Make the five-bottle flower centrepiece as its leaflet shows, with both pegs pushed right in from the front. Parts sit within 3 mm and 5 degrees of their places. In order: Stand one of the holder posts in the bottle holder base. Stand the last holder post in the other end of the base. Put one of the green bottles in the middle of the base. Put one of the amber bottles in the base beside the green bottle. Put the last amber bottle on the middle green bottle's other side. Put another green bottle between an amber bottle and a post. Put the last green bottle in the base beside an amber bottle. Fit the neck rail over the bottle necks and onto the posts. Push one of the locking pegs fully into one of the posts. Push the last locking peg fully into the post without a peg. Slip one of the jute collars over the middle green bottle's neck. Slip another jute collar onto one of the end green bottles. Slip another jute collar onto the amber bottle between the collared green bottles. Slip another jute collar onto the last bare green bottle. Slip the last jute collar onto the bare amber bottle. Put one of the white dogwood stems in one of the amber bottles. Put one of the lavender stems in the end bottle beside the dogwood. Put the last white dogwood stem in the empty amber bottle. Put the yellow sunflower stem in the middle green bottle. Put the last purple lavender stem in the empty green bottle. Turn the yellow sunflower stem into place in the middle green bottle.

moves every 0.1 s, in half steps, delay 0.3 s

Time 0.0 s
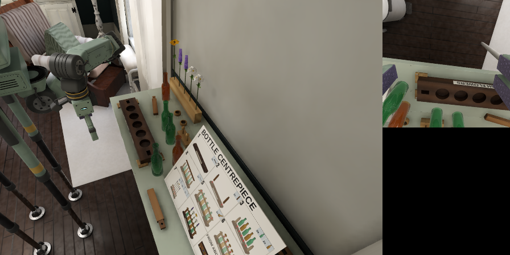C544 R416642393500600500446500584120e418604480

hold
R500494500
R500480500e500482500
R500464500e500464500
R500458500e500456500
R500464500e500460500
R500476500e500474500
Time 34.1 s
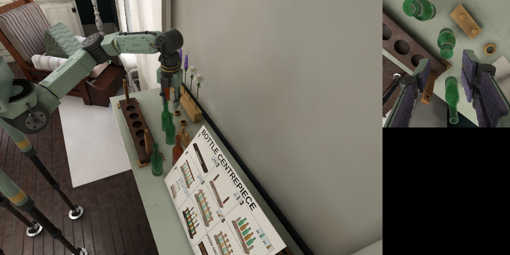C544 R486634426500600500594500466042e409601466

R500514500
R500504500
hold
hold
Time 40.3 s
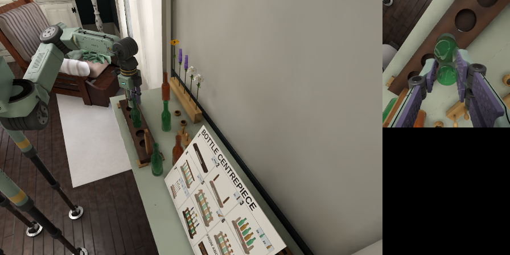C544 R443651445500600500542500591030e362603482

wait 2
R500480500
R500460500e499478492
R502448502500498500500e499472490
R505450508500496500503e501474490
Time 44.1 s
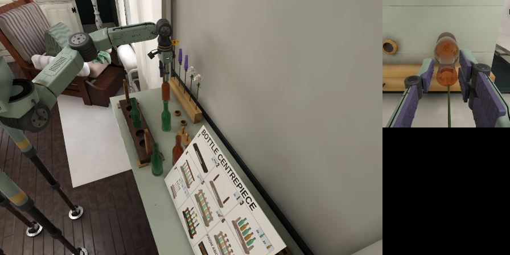C544 R473654509500600500458500591030e389607479

hold
R498482498500500500490
R495466492
R482458477
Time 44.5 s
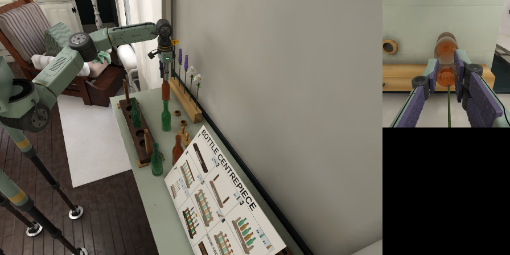C544 R473654509500600500458500591021e389607479

R469464460e460472503
R454472439e436468506
R443476424e426468505
R434480412
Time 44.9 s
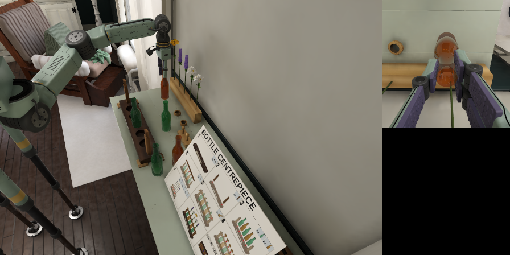C544 R472649506500600500458500591021e387605478

R432482410
R432484410e430478497
R432486410e438494500
R434486412e446510504
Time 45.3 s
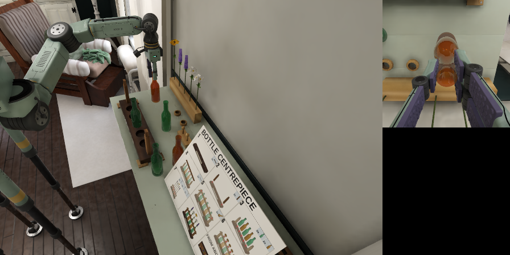C544 R459644489501600501458499591020e372598479

R436488416
R445494430
R456504441498500502500
R473516464
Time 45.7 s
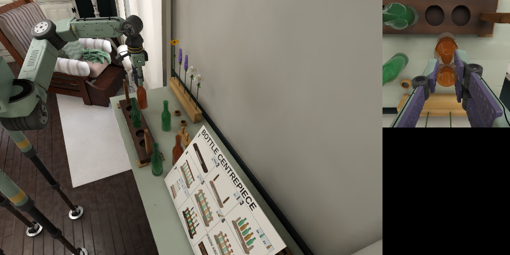C544 R445641471501600501458500591020e357597479

R489522483
R498516494
hold
R500500500
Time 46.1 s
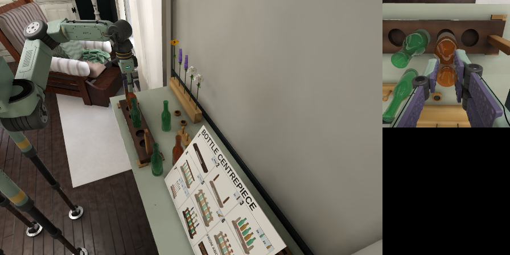C544 R437642460500600501458499591020e350597479

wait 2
R498504500
R498508500
R498510500
R500510500e498498500
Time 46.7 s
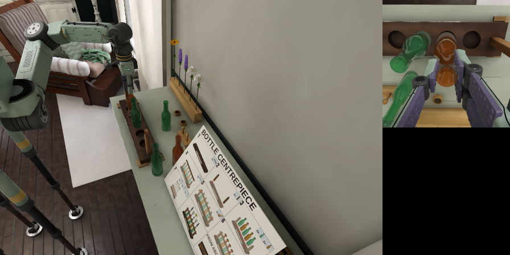C544 R437644460500600500458500591020e350599479

R500512500e498498500
R500512502
R500512500
R500510500
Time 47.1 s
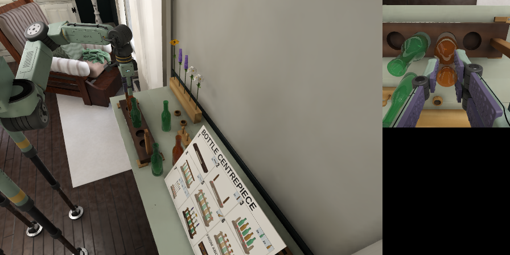C544 R436646460500600500458500591020e349599480

R500510500
R498510500
R500512500500500500519
R500510500
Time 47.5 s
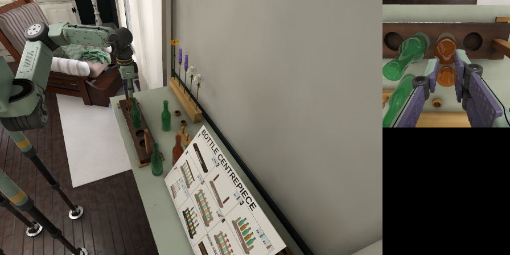C544 R436648460500600500458500591020e349600480

hold
hold
R500500500
hold
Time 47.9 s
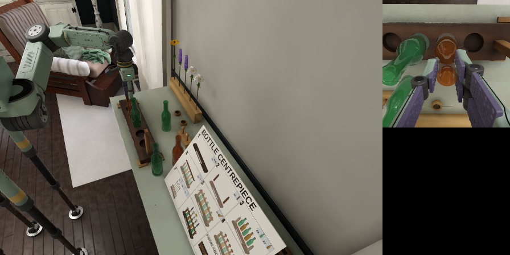C544 R436651460500600500458500591025e349601480

hold
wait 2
R500478500
R500456500
R504442496e507470487
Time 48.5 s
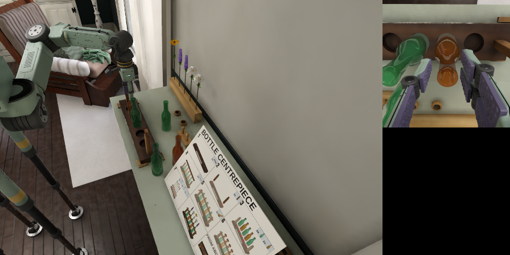C544 R436651460500600500458500591040e349601480

R511446487500500500503e515468487
R532456466e539468489
R550468444e570488499
R565482425e594502504
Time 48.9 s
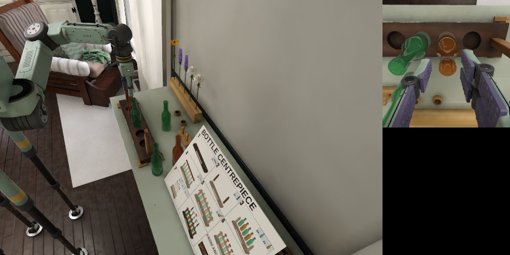C544 R437644460500600500458500591040e350598479

R575490417e604494493
R576492415e603484481
R578492412e611502480
R576494415e609508477
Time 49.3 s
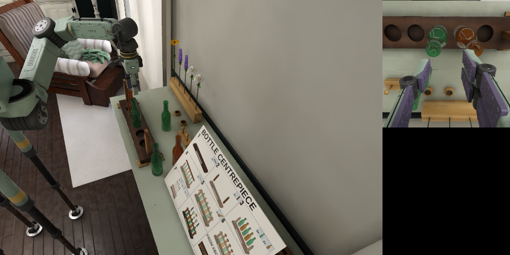C544 R446636449500600500458500591043e363595478

R577494417e600496463
R577492417e593484452
R578492413e601502449
R578494413e605516447
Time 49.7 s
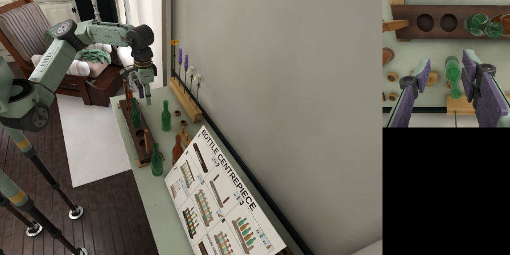C544 R463635431499600500458499591043e386594474

R576496415
R577502417
R571512421
R556528438e555510448
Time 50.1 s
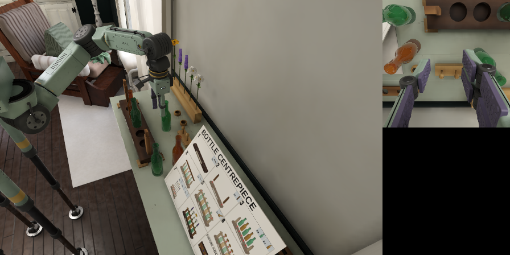C544 R479633413499600500458499591043e407594463

R541540457e536514467
R525542478e519516489
R509536491
R502522500
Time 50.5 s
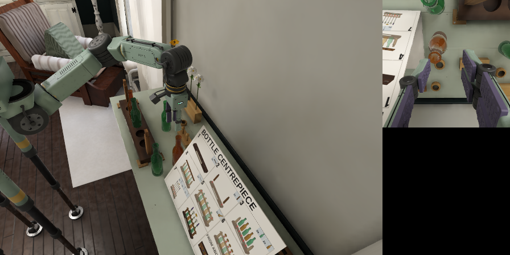C544 R493636396499600500458499591043e424596450

hold
hold
hold
R498518500
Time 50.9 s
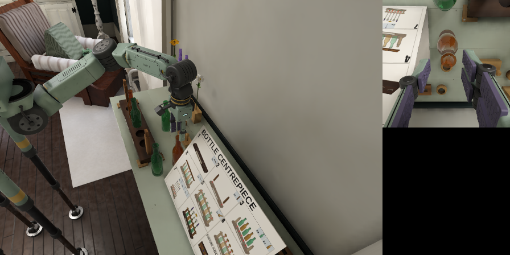C544 R496643393500600500458499591043e427599448

R496538502
R496546502
R498542502
R498532500
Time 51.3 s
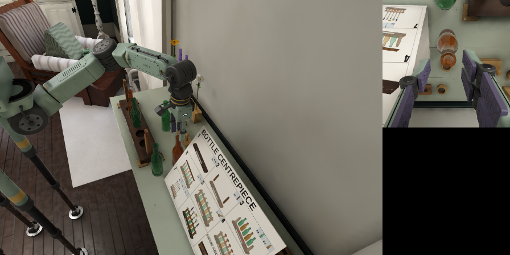C544 R496644393500600500458500591043e427599449

R498522500500500500471e500504502
R500512500
hold
R500502500
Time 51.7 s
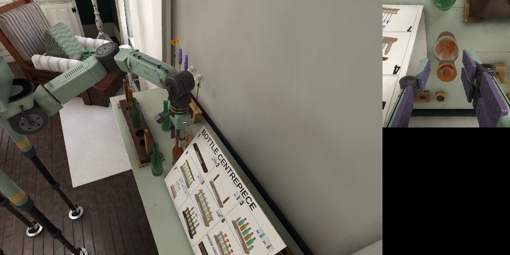C544 R496653394500600500458500591043e427604451

hold
hold
R498482500
R496462502
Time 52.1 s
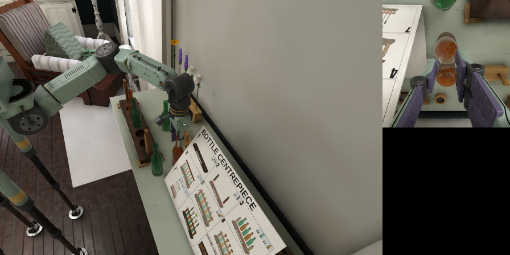C544 R496654394500600500458500591021e427604451

R491452509500500500490
R481454515
R470462524e471478520
R460468531e462478529
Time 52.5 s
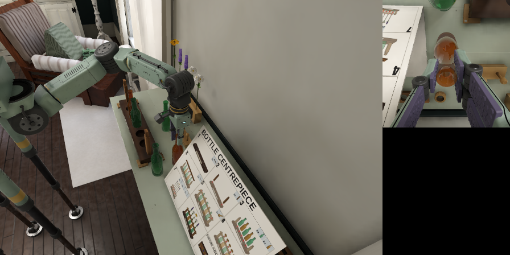C544 R495651394500600500458500591021e426602451

R449476544e451484539
R439482550e441492548
R428488559e430496555
R422492561e424500555
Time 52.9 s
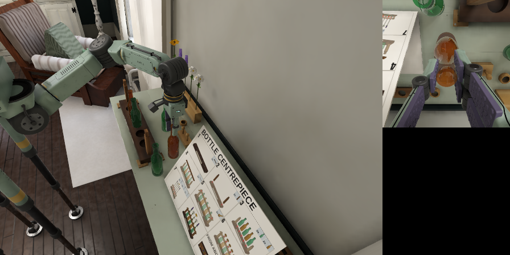C544 R489643399501600500458500591020e420598455

R418494566e416504556
R418496568e413508552
R420498566e413512546
R424500561e415514540
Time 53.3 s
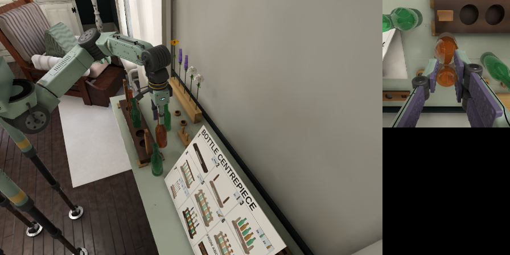C544 R475640410501600500458500591020e406597466

R434504555e424516531
R449512542e441516522
R470522524
R487524511
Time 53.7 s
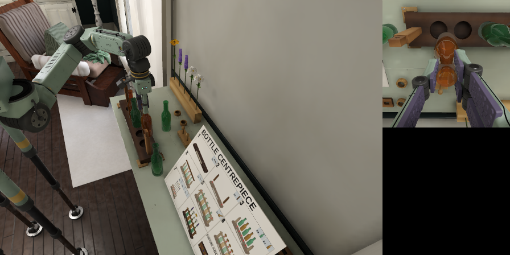C544 R458639424501600500458500591020e387599476

R498516502
hold
hold
hold
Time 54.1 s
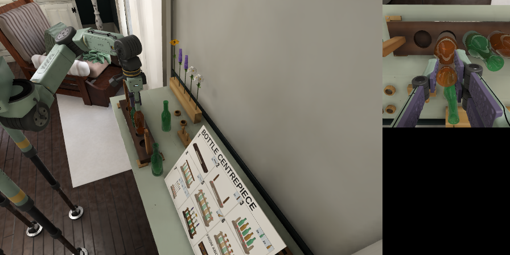C544 R451643430500600500458500591020e378603480

R500502500
R498506500
R498510500
R498512500
R500512500
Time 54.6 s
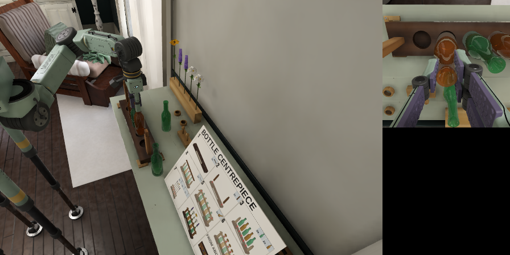C544 R451644430500600500458500591020e378603480

R500510500
R500510500
R500510500
R500512500
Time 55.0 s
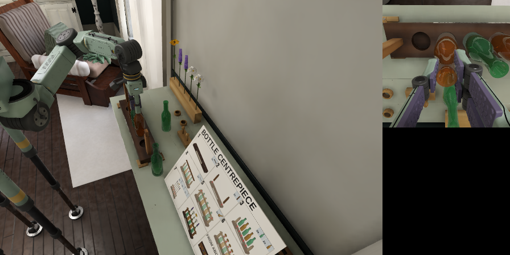C544 R450647430500600500458500591020e378605481

R500512500
R500510500
R500508500500500500519
R500506500
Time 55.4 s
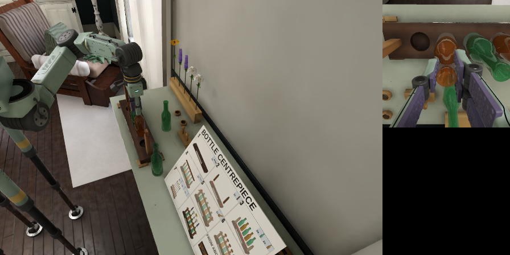C544 R450649430500600500458500591020e378606481

R500504500
hold
hold
hold
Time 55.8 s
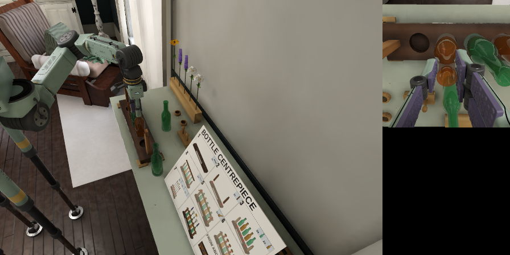C544 R450651430500600500458500591027e378607481

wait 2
R500478500
R500454500
R502444496e503468488
R505450488500500500503e511468485
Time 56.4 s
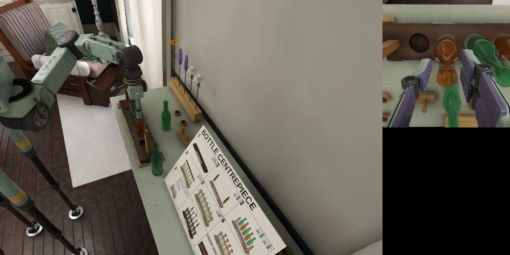C544 R450651430500600500458500591040e378607481

R518462467e531470482
R530474444e552472474
R541486421e572472465
R550494408e583474456
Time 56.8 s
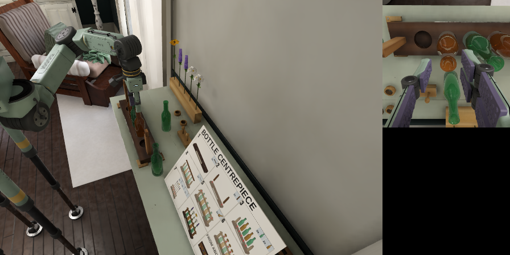C544 R451641429500600500458500591040e379602479

R553500400498500500500e589474448
R553502398e597496447
R553500398e601514445
R552502402
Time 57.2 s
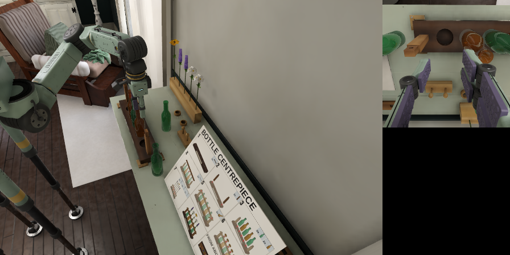C544 R459637414500600501458499591043e393596472

R544510417
R535516431
R523524458
R513528479
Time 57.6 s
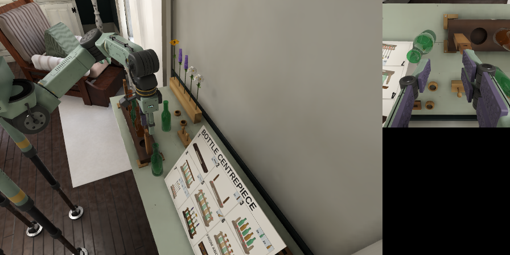C544 R470637393499600500458500591043e413596460

R504520494
hold
hold
hold
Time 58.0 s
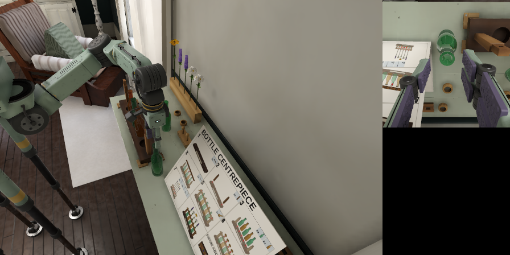C544 R476642382499600500458500591043e422597453

R498518502e496502504
R496536502e497508508
R498544502
R498540502
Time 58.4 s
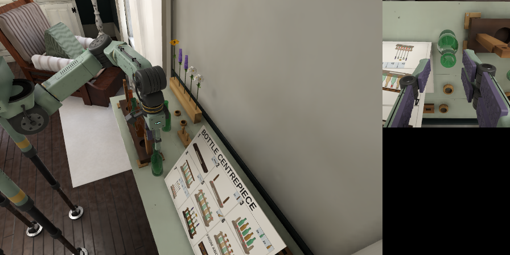C544 R476643382500600500458500591043e422598453

R498532502
R500520500500500500471
R500512500
R500508500
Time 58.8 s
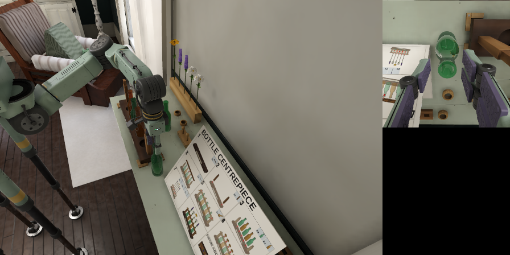C544 R475651383500600500458500591043e422600455

hold
hold
hold
hold
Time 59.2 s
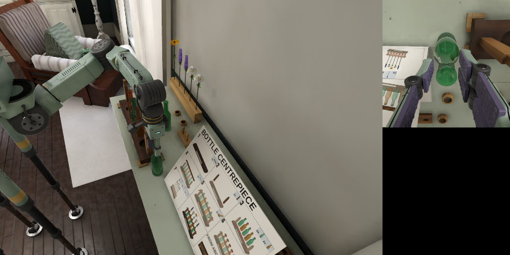C544 R475654383500600500458500591030e422602455

hold
R502480500500500500490
R508460503
R523448510
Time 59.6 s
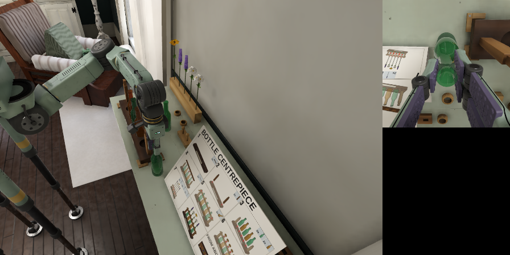C544 R475654383500600500458500591021e422602455

R537452520e503478484
R544464527
R536474534
R519482543
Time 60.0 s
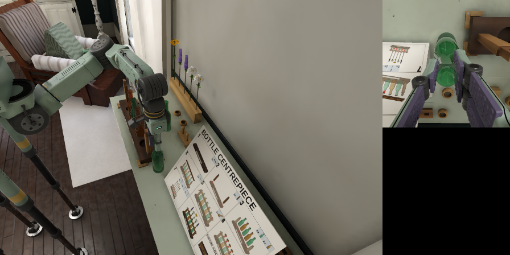C544 R477648384500600500458500591021e422600454

R504484554
R487488569
R469490580e445500550
R456492585e434500555
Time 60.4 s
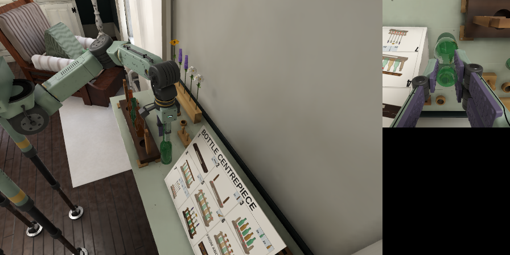C544 R484642391499600500458500591021e422598453

R450492584e429502553
R447496572
R446496554
R448498528
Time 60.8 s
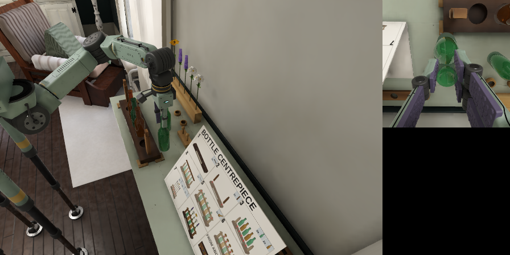C544 R480640404500600499458501591021e411599463

R450500505
R447506490e467496514
R449514481
R465522484
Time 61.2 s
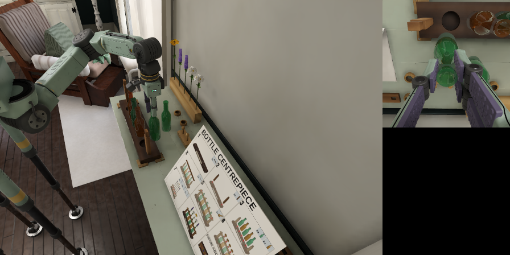C544 R469639418500600499458501591021e398600472

R485526491
R498518498
hold
hold
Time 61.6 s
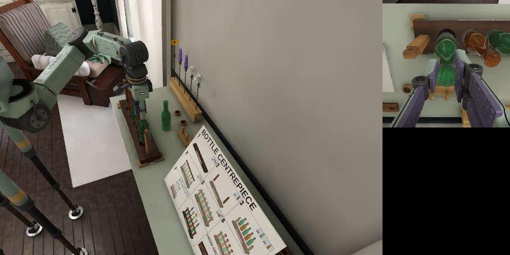C544 R458642415500600500458500591021e393601475

hold
R500500500
R498504500
R498508500
R498510500
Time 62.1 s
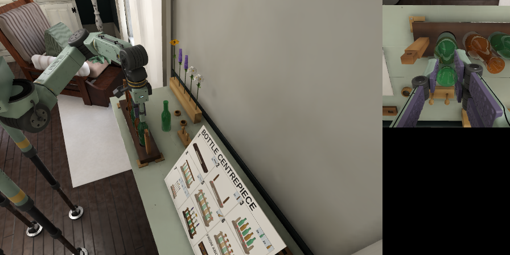C544 R458644415500600500458500591021e393602475

R500510500
R500510500
R500512500
R500512500
